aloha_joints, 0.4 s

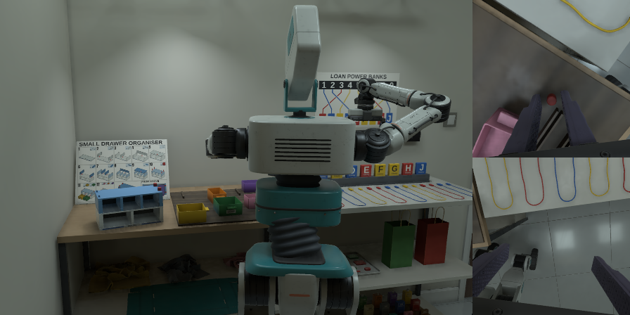R joints 129 57 -106 101 -66 103 -136, 420 -300 1138, 0 0 -100, 0 -100 0, 128. L joints 77 15 -86 89 -102 91 39, 453 23 886, 0 0 -100, -56 -83 0, 31. Torso joints 386. Base. Camera -1283 133 1416, 98 5 -19, 6 -100 1
[1.351, 0.266, -1.497, 1.550, -1.782, 1.585, 0.683, 0.24, 2.251, 0.991, -1.848, 1.766, -1.154, 1.793, -2.371, 1.00, 0.386, 0.000, 0.000, 0.000]

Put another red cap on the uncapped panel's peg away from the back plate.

[1.347, 0.266, -1.500, 1.549, -1.787, 1.579, 0.682, 0.00, 2.250, 0.991, -1.848, 1.766, -1.154, 1.793, -2.371, 1.00, 0.386, 0.000, 0.000, 0.000]
